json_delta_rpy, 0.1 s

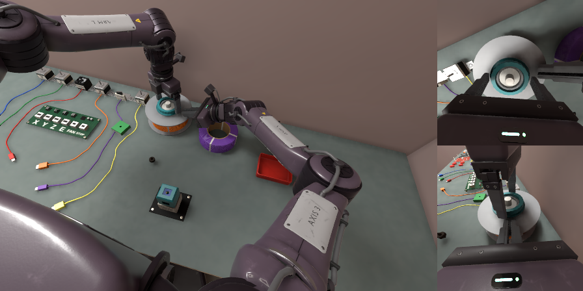R 611 22 73, 15 87 -47, 99 -17 1, 5. L 621 96 87, 0 -1 -100, -43 -90 0, 92. Base. Camera 120 -184 643, 56 8 -83, 25 -96 8

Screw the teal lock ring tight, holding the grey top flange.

{"right": {"grip": 0.07}, "left": {"position": {"x": 0.8, "y": -0.3, "z": -0.9}, "rotation": {"roll": 0.0, "pitch": 0.0, "yaw": 12.9}}}
